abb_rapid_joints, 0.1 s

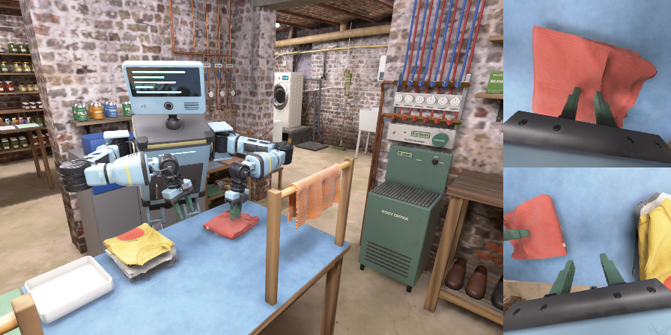R joints 120 29 -86 112 92 -80 55, 442 -38 941, 3 23 -97, 47 -86 -19, 47. L joints 111 52 -90 125 82 -80 -78, 420 183 863, 5 -13 -99, -46 88 -13, 27. Torso joints 385. Base. Camera 1490 -246 1478, -86 41 -32, 43 90 1
T_ROB_R: MoveAbsJ [119.6,28.9,-86.4,112.4,92.4,-80.2,55.4], vmax, fine, tool0;
T_ROB_R: g_MoveTo 47.5;
T_ROB_L: MoveAbsJ [110.5,51.8,-89.9,125.2,81.8,-80.1,-78.5], vmax, fine, tool0;
T_ROB_L: g_MoveTo 27.2;
Set_torso [385.3];
Set_base [0.0,0.0,0.0];

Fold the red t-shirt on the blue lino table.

T_ROB_L: MoveAbsJ [113.4,49.4,-88.2,121.7,87.3,-84.7,-80.1], vmax, fine, tool0;
T_ROB_L: g_MoveTo 29.7;
